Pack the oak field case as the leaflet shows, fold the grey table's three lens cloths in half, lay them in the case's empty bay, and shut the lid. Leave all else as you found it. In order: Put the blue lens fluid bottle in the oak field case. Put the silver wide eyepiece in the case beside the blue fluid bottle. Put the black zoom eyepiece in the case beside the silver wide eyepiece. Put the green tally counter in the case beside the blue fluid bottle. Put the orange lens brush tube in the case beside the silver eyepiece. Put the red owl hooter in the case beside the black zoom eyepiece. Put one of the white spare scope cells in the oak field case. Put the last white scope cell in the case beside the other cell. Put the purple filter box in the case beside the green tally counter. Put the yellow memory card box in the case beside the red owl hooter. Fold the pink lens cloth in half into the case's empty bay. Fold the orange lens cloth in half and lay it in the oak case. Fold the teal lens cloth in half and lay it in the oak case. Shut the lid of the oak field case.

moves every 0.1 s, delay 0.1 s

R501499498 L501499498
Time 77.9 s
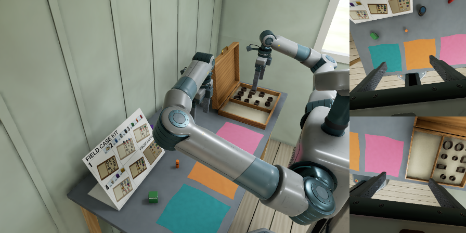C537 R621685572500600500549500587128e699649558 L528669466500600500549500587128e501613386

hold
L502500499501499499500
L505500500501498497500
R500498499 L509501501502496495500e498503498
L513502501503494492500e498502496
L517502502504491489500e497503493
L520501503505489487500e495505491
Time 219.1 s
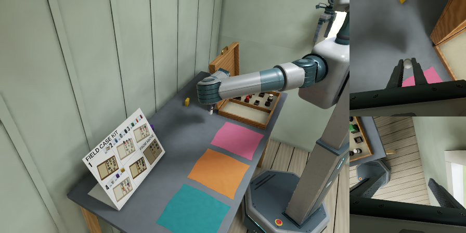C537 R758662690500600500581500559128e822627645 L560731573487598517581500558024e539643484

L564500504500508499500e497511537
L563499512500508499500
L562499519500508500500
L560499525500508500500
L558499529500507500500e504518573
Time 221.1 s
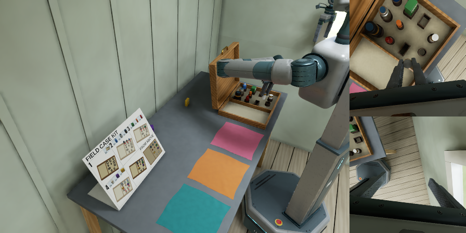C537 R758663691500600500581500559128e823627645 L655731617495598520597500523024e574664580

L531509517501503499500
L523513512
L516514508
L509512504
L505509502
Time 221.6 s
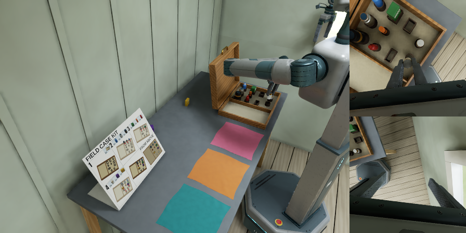C537 R758662691500600500581500559128e822627645 L666736623496598521598500520024e586666588

hold
hold
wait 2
L500501499500500501500
L500503499
L500506500
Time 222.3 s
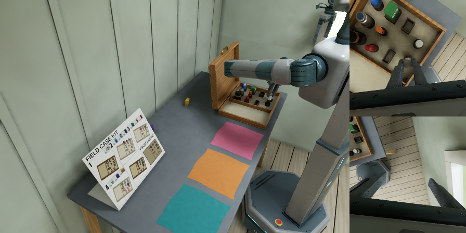C537 R758662691500600500581500559128e822627645 L667738624496598521598500519024e587668589

L500509500
L500511500
L500512499500500500500
L500512499
L499512498
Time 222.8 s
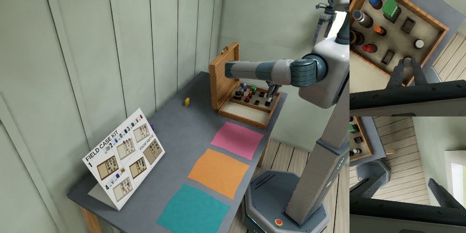C537 R758662691500600500581500559128e822627645 L667741624496598521598500520024e588670588

L499512499
L499513499
L500512499
L500512498
L500509498
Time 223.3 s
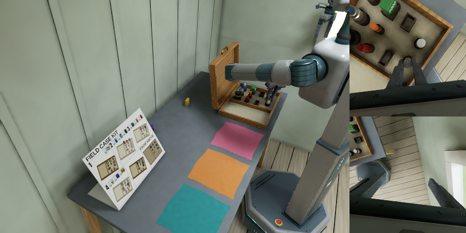C537 R758662691500600500581500559128e822627645 L667747624495598521598501520024e589674587

L500506499
L500503499
hold
hold
hold
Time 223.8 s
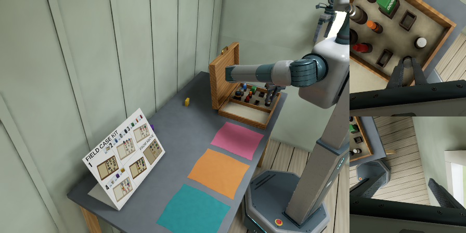C537 R758662691500600500581500559128e822627645 L667750624495598521598500519024e589676586

L499499499500500500513
hold
hold
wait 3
L501495498
L501491498
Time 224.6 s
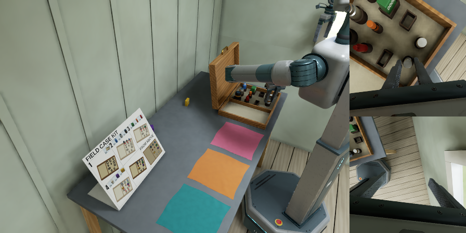C537 R758662691500600500581500559128e822627645 L667750624495598521598500519037e589676586

L502483498e501488506
L501475497
L498465495
L493460492500499500500
L478463486500497500500
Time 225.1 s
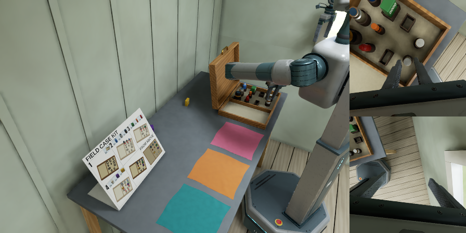C537 R758662691500600500581500559128e822626645 L667743623496598521598500519037e588671588

L464471478500496500500
L451481472499495500500e457485471
L445488469500494500503e453487463
L442493469500492500500e452489457
L442496468500492500500
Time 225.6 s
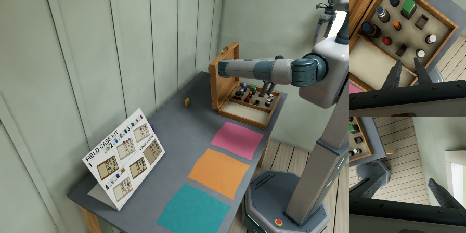C537 R758662691500600500581500559128e822626645 L653732615495598520597500525040e574664580

L442497469499491500500
L442497469499490500500
L441498469500489501500
L441498468500488501503e463489440
L441499468500488501500e467488438
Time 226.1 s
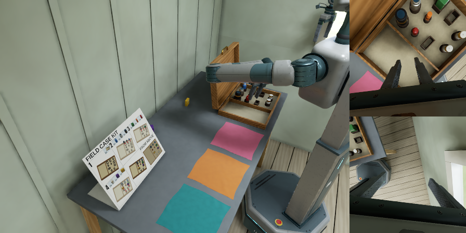C537 R758662691500600500581500559128e823627645 L629730603492598519593500537040e555661558

L441499468500487501500e470486436
L442500468500487500500e474486433
L441500468500486500503
L441500469500486500500
L441500469500485501500
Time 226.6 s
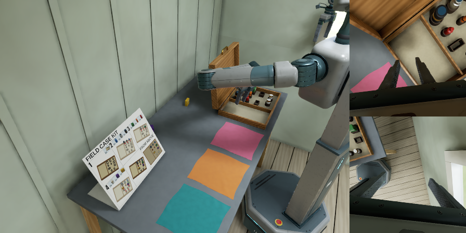C537 R758662691500600500581500559128e823627645 L604730591489598518584500554046e543656531

L441500470500485501500
L440500471500485501503
L439500472501485501500e497484439
L439500473501484501500e500484445
L438500475501483501500e502485451
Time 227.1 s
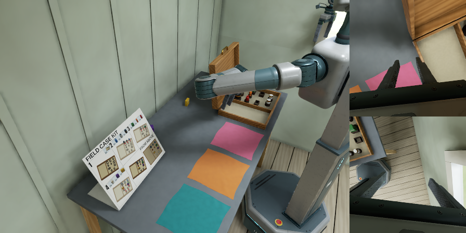C537 R758662691500600500581500559128e823627645 L580731579485598515571500570049e538650503

L438501476500483501500e503487456
L437501478500483501500
L437501479500482501503
L436501481501482501500
L436501482501481501500
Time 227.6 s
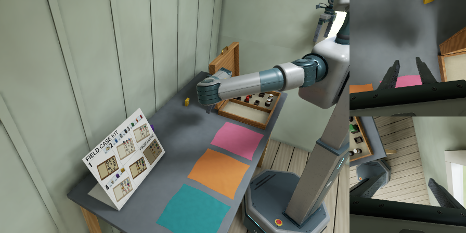C537 R758662691500600500581500559128e823627645 L554731570480597511552501585052e540645485

L435501483500481502500
L436501484500481502500
L436502485500481502500e500495498
L436502486500480501503
L436501486501480502500
